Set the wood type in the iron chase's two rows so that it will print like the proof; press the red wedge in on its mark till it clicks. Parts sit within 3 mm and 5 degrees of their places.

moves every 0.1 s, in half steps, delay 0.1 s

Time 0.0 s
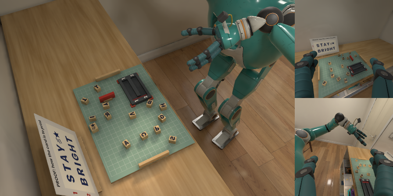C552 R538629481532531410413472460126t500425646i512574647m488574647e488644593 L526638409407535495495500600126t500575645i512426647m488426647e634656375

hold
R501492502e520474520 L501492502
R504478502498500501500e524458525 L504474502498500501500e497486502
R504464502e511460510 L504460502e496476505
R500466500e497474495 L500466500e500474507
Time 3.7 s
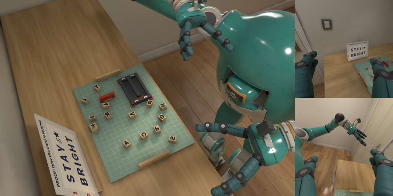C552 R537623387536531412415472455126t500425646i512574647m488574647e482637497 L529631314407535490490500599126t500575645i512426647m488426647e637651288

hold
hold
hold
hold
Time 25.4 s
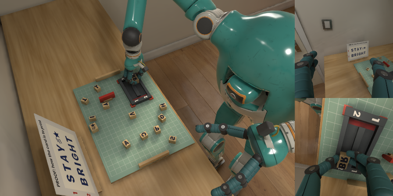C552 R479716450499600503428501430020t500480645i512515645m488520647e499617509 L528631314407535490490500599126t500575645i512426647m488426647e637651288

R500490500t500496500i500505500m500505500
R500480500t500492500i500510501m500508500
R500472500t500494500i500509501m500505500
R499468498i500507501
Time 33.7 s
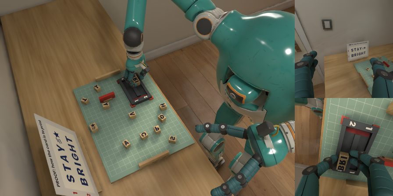C552 R480711446499600503427502431035t500473646i512525646m488526647e498617508 L528631314407535490490500599126t500575645i512426647m488426647e637651288

R515484471500524500500
R530494447500546500500
R544498424498566501500m500499500e425632477
R548502412498576501500m500499500e416650445
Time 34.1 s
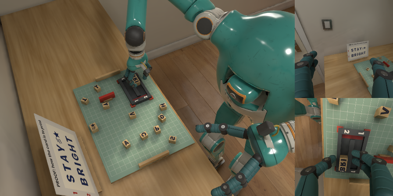C552 R485708437499600504412501453039t500472646i512527646m488528646e488633506 L528631314407535490490500599126t500575645i512426647m488426647e637651288

R548500409498580501500e425636418
R550500408497582499500e440612393
R553502406497584499500e454590377
R550506408497582499500
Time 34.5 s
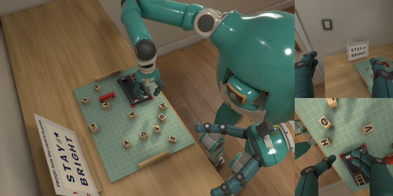C552 R496708417500600502401499511038t500472646i512527646m488527646e474659484 L528631314407535490489500599126t500575645i512426647m488426647e637651288

R545510418497574499500
R535516439499554498500e489518421
R523518461500534500500e493500452
R511514481498518501500
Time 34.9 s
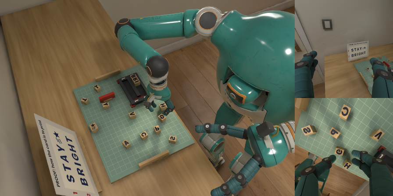C552 R504710401500600501416499555038t500472646i512527646m488527646e471664466 L528631314407535490489500599126t500575645i512426647m488426647e637651288

hold
R500500500499502498500
hold
R500500500500500500500
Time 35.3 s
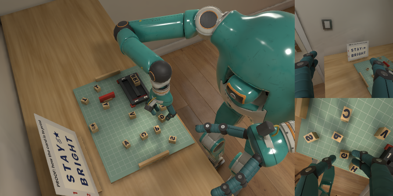C552 R505712399500600501420499559038t500472646i512527646m488527646e471665465 L528631314407535490490500599126t500575645i512426647m488426647e637651288

hold
hold
R501514502500494500500t500506499i500495500m500496500
R501526502500492500500
R501528502500494500500t500506499m500496500
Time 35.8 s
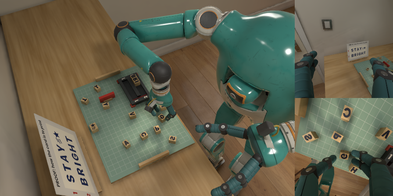C552 R505714400500600501418499557031t500476645i512524646m488524646e471666465 L528631314407535490490500599126t500575645i512426647m488426647e637651288

R500522500t500505500i500496500m500496500
R500514500i500496500m500496500
Ri500496500m500496500
Rt500502500i500499500m500499500
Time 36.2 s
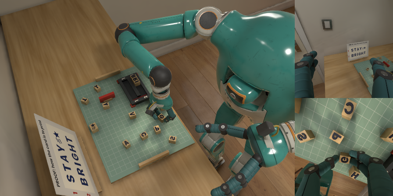C552 R505718400500600501417499556023t500480645i512520646m488520646e472668466 L528631314407535490490500599126t500575645i512426647m488426647e637651288

Rt500508497i500495498m500495498
R500488500t500513495i500491497m500490497
R498476501500498500500t500514494i500490496m500488496
R493464512502488499500t500512496i500492498m500486496
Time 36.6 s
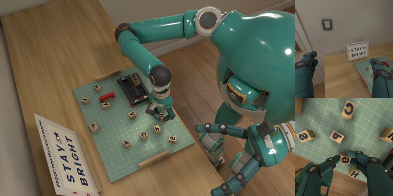C552 R505715400500600501417499555015t500485644i512512644m488521646e472667466 L528631314407535490490500599126t500575645i512426647m488426647e637651288

R486458526503476498500t500510496i500497499
R472462549504454495500t500508497i500500501m500488497
R461472568505436492500t500506498i500502501m500490497
R454486580502424489500t500504499i500504502m500492498
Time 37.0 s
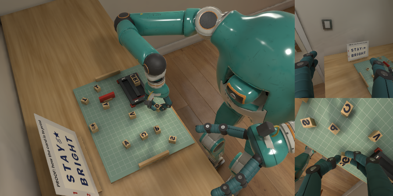C552 R499707410503600504403502526014t500485644i512511644m488521647e472658478 L528631314407535490490500599126t500575645i512426647m488426647e637651288

R450494588501416487500t500503499
R450498588501416487500t500502500i500503501m500493498
R450500585501418487500t500501500i500503500m500495498
R455500577500424486500t500499500
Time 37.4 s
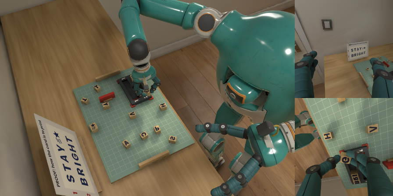C552 R489707429510599509407512466018t500483645i512515645m488521647e481644499 L528631314407535490490500599126t500575645i512426647m488426647e637651288

R459500569498432487500i500502501m500496499
R471508550499450491500t500502500m500495499
R484518530499470496500t500506498i500498499m500494498
R492524513499486498500t500509497i500495498m500492498
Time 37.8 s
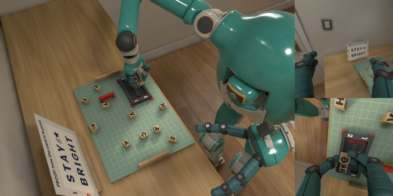C552 R483709440514598512427518434019t500482645i512516646m488520646e488634505 L528631314407535490490500599126t500575645i512426647m488426647e637651288

R496522505t500507498i500497499m500493498
R500514500t500505498
R500506500t500503499m500494498
Ri500501501m500495499
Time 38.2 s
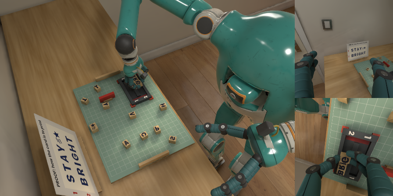C552 R482712441514598512428518433017t500483645i512514645m488520647e488635505 L528631314407535490490500599126t500575645i512426647m488426647e637651288

Rt500502500i500502501
Rt500501500m500496499
Ri500502501
Rt500501499m500497499
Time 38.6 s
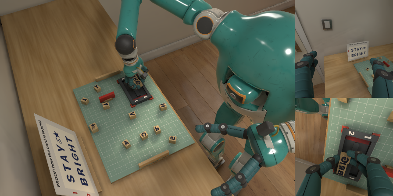C552 R482712441513598512428518433019t500482646i512515646m488520647e488635505 L528631314407535490490500599126t500575645i512426647m488426647e637651288

Ri500502500
Rt500501500i500502500
R499504503499500498500i500501500
R499510506498500497500t500504499i500498500m500495499
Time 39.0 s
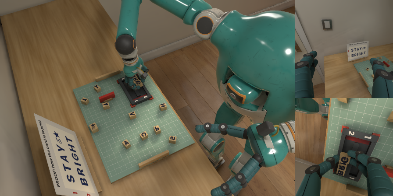C552 R482712441514598512428518433021t500481646i512517646m488520647e488635506 L528631314407535490490500599126t500575645i512426647m488426647e637651288

R498510504498500497500t500505498i500498499
R497506502
R497504499t500503499m500496499
R496502498499502503500t500502500i500501501m500496499
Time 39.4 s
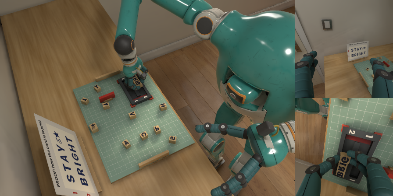C552 R482714442516598511429519433018t500482645i512515645m488520647e488635506 L528631314407535490490500599126t500575645i512426647m488426647e637651288

R500500500497500509500
R502502503492500517500
R503504505490500518500t500502499m500497499
R503506505493500514500i500501500
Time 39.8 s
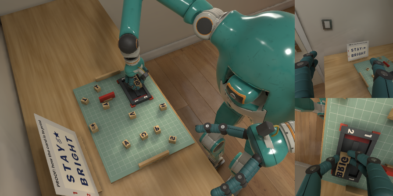C552 R482715442505600506427508432019t500482646i512516646m488520647e491628507 L528631314407535490490500599126t500575645i512426647m488426647e637651288

R502506503494500509500t500501499
R501504504496500505500
R501504504t500501500
R501504502t500504499i500499499m500496499
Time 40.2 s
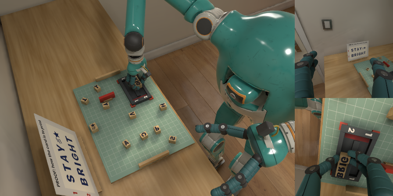C552 R482716443501600503427503432020t500481645i512517646m488520647e493624508 L528631314407535490490500599126t500575645i512426647m488426647e637651288

Rt500505499i500498499m500495499
R500502500
Rt500504499m500496499
Rt500503499
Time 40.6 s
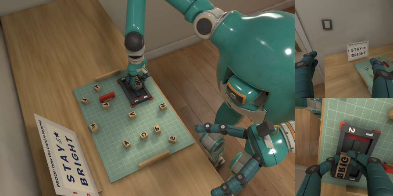C552 R482716443501600503427503432019t500482646i512516646m488520647e493625508 L528631314407535490490500599126t500575645i512426647m488426647e637651288

Rt500502499i500501500m500497499
Rt500501500i500501500m500499500
Rt500499500m500501500
Rt500498500i500502500m500502500
R500498500t500497500i500503500m500504500
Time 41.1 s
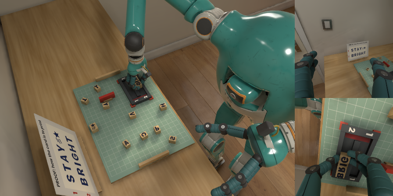C552 R482716443501600503427503432020t500481646i512517646m488520646e493625508 L528631314407535490490500599126t500575645i512426647m488426647e637651288

R500490500t500496500i500505500m500505500
R500480500t500492500i500508501m500508501
R500472500i500507501m500504500
R502470499i500506501
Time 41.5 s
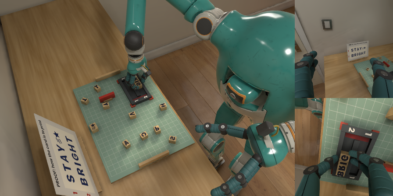C552 R482713443501600503427503432033t500475646i512523646m488526647e495622508 L528631314407535490490500599126t500575645i512426647m488426647e637651288

R508476490
R519484478500502500500
R538492456498506501500
R555498438498510501500
